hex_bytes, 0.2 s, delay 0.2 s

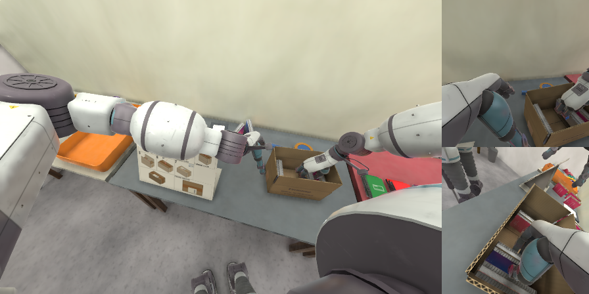R 450 676 346, 25 97 -1, -96 25 12, 30, tips 21 36 152, 29 86 154, 6 86 154. L 170 517 362, 49 87 -7, -13 -1 -99, 119, tips 21 14 152, 30 -130 154, 6 -130 155. Base. Head -14 52. Camera 769, 0 78 62, 100 0 0

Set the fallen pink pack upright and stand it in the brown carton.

800800800800800800AA38007ED7FF800800800800800800800800800800800800000800800800800800800800800800800800800800800
